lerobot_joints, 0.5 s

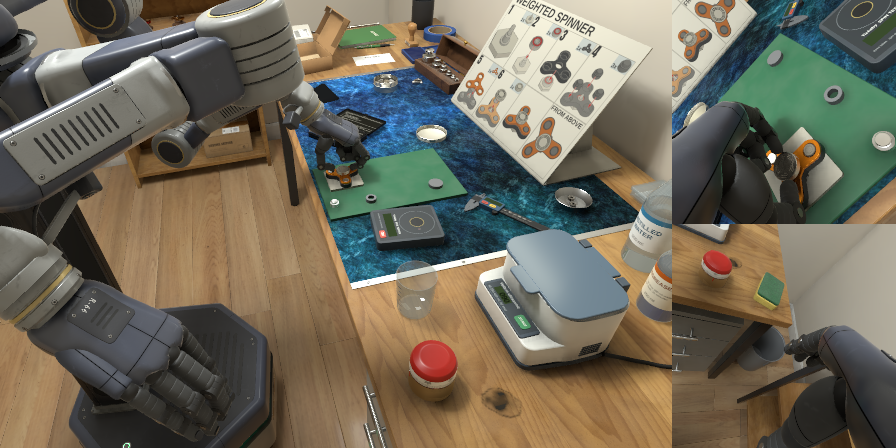R joints 10 100 89 124 -65 -100 -112, 266 -471 187, 0 0 -100, 94 -34 0, 96, tips 15 -12 123, 21 106 124, 4 106 125, -13 107 122, -28 104 102. L joints -4 14 -13 105 -5 -82 12, 487 106 29, 0 0 -100, -100 7 0, 17, tips 17 -25 106, 17 -69 108, 6 -43 74, -10 -40 66, -22 -39 59. Torso joints 503. Base. Camera 429 -732 594, 3 76 -65, 100 -9 -5
{"right_j1.pos": 10.5, "right_j2.pos": 100.0, "right_j3.pos": 89.4, "right_j4.pos": 123.7, "right_j5.pos": -64.8, "right_j6.pos": -99.9, "right_j7.pos": -112.3, "right_grip.pos": 100, "right_thumb_x.pos": 15.0, "right_thumb_y.pos": -12.0, "right_thumb_z.pos": 123.1, "right_index_x.pos": 21.1, "right_index_y.pos": 105.7, "right_index_z.pos": 124.2, "right_middle_x.pos": 4.0, "right_middle_y.pos": 106.3, "right_middle_z.pos": 125.3, "right_ring_x.pos": -12.5, "right_ring_y.pos": 106.7, "right_ring_z.pos": 121.6, "right_little_x.pos": -28.2, "right_little_y.pos": 104.4, "right_little_z.pos": 102.2, "left_j1.pos": -3.6, "left_j2.pos": 13.7, "left_j3.pos": -13.1, "left_j4.pos": 105.1, "left_j5.pos": -4.6, "left_j6.pos": -82.3, "left_j7.pos": 12.4, "left_grip.pos": 17, "left_thumb_x.pos": 16.9, "left_thumb_y.pos": -24.6, "left_thumb_z.pos": 106.4, "left_index_x.pos": 17.3, "left_index_y.pos": -69.2, "left_index_z.pos": 107.9, "left_middle_x.pos": 6.4, "left_middle_y.pos": -43.2, "left_middle_z.pos": 74.0, "left_ring_x.pos": -9.9, "left_ring_y.pos": -40.2, "left_ring_z.pos": 65.6, "left_little_x.pos": -21.6, "left_little_y.pos": -38.9, "left_little_z.pos": 59.5, "t1.pos": 503.0, "forward.pos": 0.0, "left.pos": 0.0, "turn_left.pos": 0.0}

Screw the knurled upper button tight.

{"right_j1.pos": 10.5, "right_j2.pos": 100.0, "right_j3.pos": 89.5, "right_j4.pos": 123.6, "right_j5.pos": -64.8, "right_j6.pos": -99.9, "right_j7.pos": -112.3, "right_grip.pos": 100, "right_thumb_x.pos": 14.9, "right_thumb_y.pos": -12.0, "right_thumb_z.pos": 123.1, "right_index_x.pos": 21.1, "right_index_y.pos": 105.6, "right_index_z.pos": 124.3, "right_middle_x.pos": 3.9, "right_middle_y.pos": 106.3, "right_middle_z.pos": 125.3, "right_ring_x.pos": -12.6, "right_ring_y.pos": 106.7, "right_ring_z.pos": 121.6, "right_little_x.pos": -28.2, "right_little_y.pos": 104.3, "right_little_z.pos": 102.2, "left_j1.pos": -19.4, "left_j2.pos": 25.1, "left_j3.pos": -13.6, "left_j4.pos": 90.5, "left_j5.pos": -32.5, "left_j6.pos": -106.7, "left_j7.pos": 70.6, "left_grip.pos": 16, "left_thumb_x.pos": 16.9, "left_thumb_y.pos": -26.6, "left_thumb_z.pos": 106.3, "left_index_x.pos": 17.3, "left_index_y.pos": -67.2, "left_index_z.pos": 107.9, "left_middle_x.pos": 6.4, "left_middle_y.pos": -43.3, "left_middle_z.pos": 74.4, "left_ring_x.pos": -10.0, "left_ring_y.pos": -40.1, "left_ring_z.pos": 65.7, "left_little_x.pos": -21.2, "left_little_y.pos": -39.2, "left_little_z.pos": 59.6, "t1.pos": 503.0, "forward.pos": -0.1, "left.pos": 0.2, "turn_left.pos": 0.0}
